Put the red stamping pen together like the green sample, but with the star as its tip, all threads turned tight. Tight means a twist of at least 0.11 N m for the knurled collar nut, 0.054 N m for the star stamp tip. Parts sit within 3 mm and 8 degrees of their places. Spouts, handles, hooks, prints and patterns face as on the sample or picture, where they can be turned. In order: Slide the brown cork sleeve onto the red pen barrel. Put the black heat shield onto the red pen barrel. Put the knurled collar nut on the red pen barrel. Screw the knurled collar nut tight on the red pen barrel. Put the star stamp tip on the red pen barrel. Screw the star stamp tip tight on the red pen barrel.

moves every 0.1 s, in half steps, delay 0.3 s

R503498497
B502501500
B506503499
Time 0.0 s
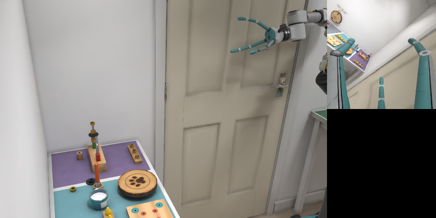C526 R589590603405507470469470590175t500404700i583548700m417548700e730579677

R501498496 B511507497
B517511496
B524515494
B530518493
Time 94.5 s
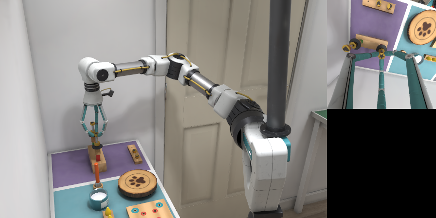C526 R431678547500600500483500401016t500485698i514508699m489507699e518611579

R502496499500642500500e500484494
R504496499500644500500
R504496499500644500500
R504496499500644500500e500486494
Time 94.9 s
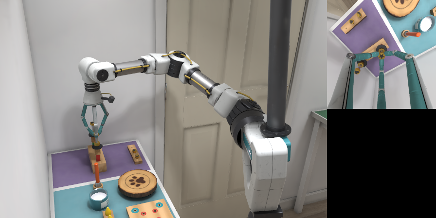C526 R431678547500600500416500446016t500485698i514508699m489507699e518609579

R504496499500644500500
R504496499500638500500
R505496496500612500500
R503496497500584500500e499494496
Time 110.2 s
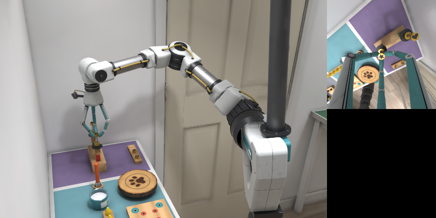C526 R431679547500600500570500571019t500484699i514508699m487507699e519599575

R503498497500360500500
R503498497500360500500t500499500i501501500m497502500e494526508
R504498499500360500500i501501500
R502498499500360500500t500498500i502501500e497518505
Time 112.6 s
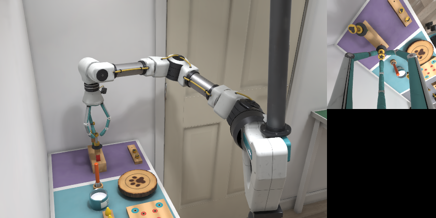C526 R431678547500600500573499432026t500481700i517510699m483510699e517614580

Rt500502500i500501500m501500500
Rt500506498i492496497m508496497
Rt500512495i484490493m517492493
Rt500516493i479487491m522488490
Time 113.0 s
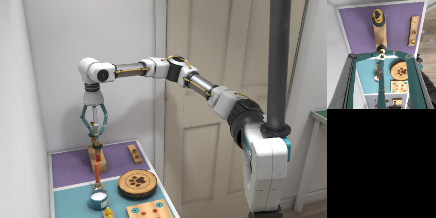C526 R431678547500600500597500477019t500487700i515509700m485508700e517615580

R503496497500524500500
R501496497500568500500t500509496i485491494m515493494e499494496
R500496500500608500500t500509497m515493495
R500496500500630500500m514493495
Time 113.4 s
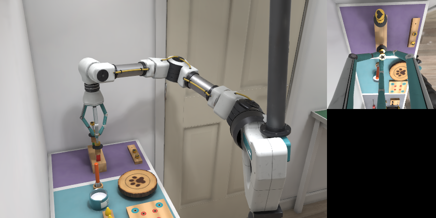C526 R431679547500600500597500476015t500489699i514508699m487507699e517615580

R501496502502638499500i484492494e501490496
R503496501502640499500t500511496i482491493m516492494
R504496499502640499500t500513496i480490492m518491493
R506496498500640500500t500514495i478489491m520489492e504488499
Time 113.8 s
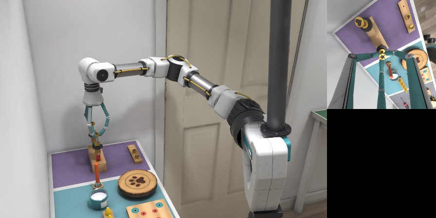C526 R431679547500600499561499420016t500488699i515508699m487508699e517614580

R506496498500640500500
R506496498500640500500
R505496496500640500500e504490499
R505496496500640500500
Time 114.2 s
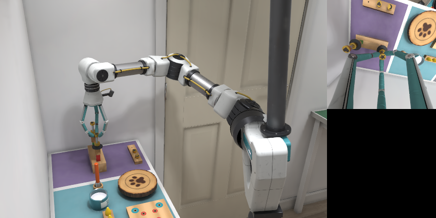C526 R431679548500600500484500401015t500489699i514508699m487507699e518612580

R505494496500640500500
R505496496502640499500e498488494
R505496494502642499500i477489491m521490492
R505496494500642500500e503484495
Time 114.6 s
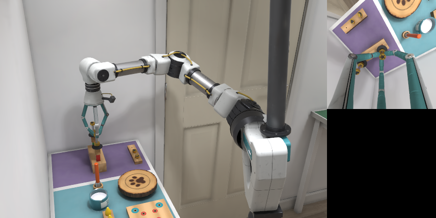C526 R432679547500600499417500444015t500489699i514508699m487507699e519610580

R503496495500640500500
R503496495500640500500i478490491
R501496496500616500500e498488492
R503496497500574500500
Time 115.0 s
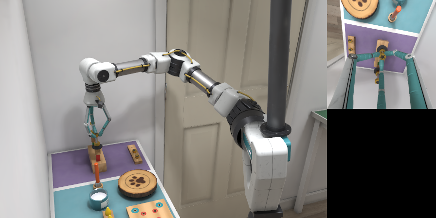C526 R432679547500600500402500522015t500489699i514508699m487508699e519607579

Rt500511496i480492492m518492493
Rt500508498i483495494m513493495
Rt500509497i481495493m514491494
Rt500511497i477493492m516490494
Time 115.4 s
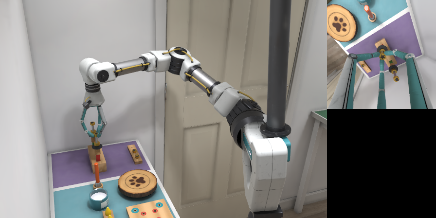C526 R432679547500600500426500567016t500489699i515507699m489509699e519605578

R501496497500504500500t500515495i472491489m521487491
R501496497500520500500t500517493i470489487m523485489
R501496497500540500500i469489487m524485489
R501496497500556500500
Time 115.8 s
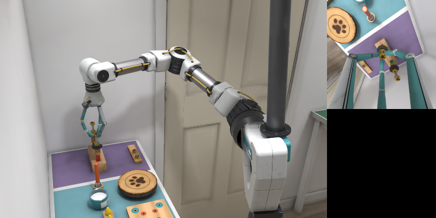C526 R432679547500600500427500568016t500489699i515507699m488509699e519605578

R501496497500562500500i470490488
R501496497500564500500i470491488e498492494
R501496497500564500500
R501496496500564500500
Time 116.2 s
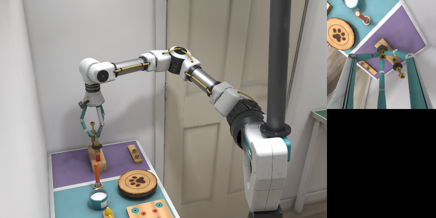C526 R432679547500600500448500585015t500489698i515507699m489509699e519605578

R501496497502566499500i468493488m522481489
R501496497502566499500i467495488m521479489
R501496497500564500500t501515495i466498488m520477489e498492494
R501496497500564500500t501515495i465500487m518476489
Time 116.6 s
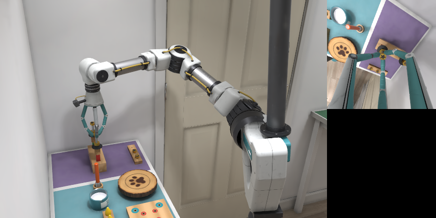C526 R432679546500600500482500598015t500490698i516504699m491512699e519603577

R501496497501562502500t501515495i465502487m517473489
R504496499500492500500t501515495m515471489
Rt501516494i469506489m516469488
Rt501516494m516467488
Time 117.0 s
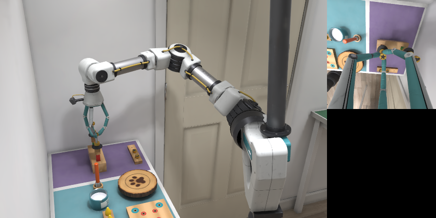C526 R431679546500600500519500598014t500490698i513500698m491515699e519601576

hold
Rt501516494i471505490m517468487
hold
Rt501512496i481497494m518480491
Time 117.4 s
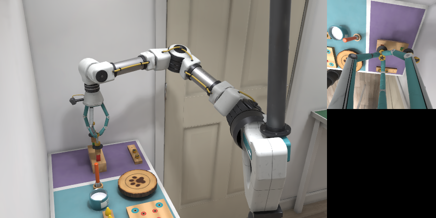C526 R431679546501600500506500600014t500489698i512503698m488513700e519602577

R503496497500498500500t500504499i493501498m505492498
R503496497500496500500t500499500i500501500m500501500
R501494497i500501500m498501500
R501490497t500501500m500499500
R503478497501502502500t500501500m499499500
R505464496501504502500t500497500i502503500m497501500
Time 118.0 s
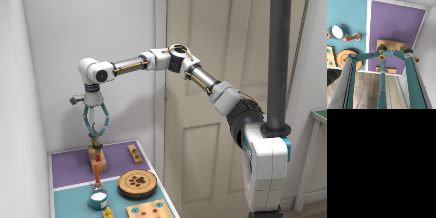C526 R432679546501600500504500600018t500487699i514503698m487514700e519603577

R513446496501504504500t500488499i509508500m490502499e513480500
R523436493502502508500t500482500i514512501m486504499e528476510
R539432490506502519500i511509501m490501500e556478532
R556434486508502531500t500493501i506505501e580490554
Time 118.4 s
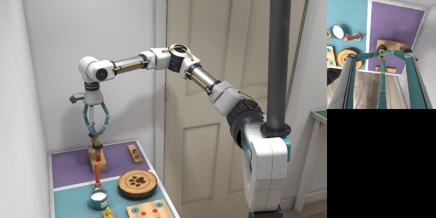C526 R432675546500600500505500600021t500485699i514504698m485515700e520601577

R568440483510500539500e594502565
R569448480510500539500m500499500e593508561
R557460482508500531500
R543472484505500522500
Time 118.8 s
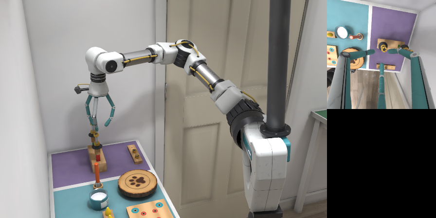C526 R437664545488599503507498600049t500469699i527515699m473516700e532598584

R526482490
hold
Ri500501500
hold
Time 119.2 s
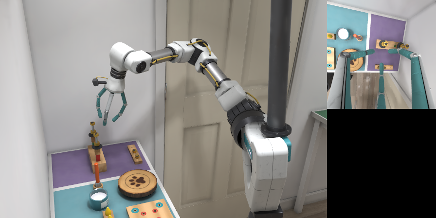C526 R445658543470595508507494600049t500469700i527515699m473516700e542599590

hold
hold
hold
hold
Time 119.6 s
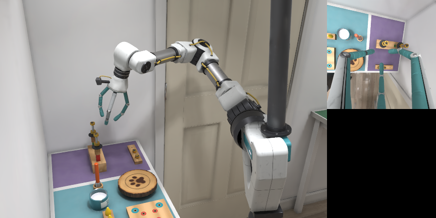C526 R446657542470595508507494600050t500469700i527516699m473516700e542599590

hold
hold
hold
hold
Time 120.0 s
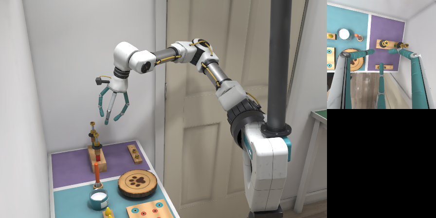C526 R446657542470595508507494600050t500469700i527516699m473516700e542599590

hold
hold
hold
hold
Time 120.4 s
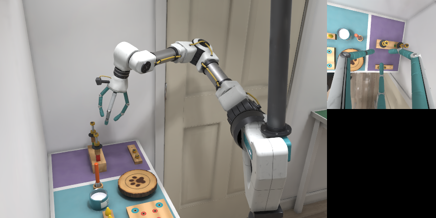C526 R446657542470595508507494600050t500469700i527516699m473516700e542599590

done
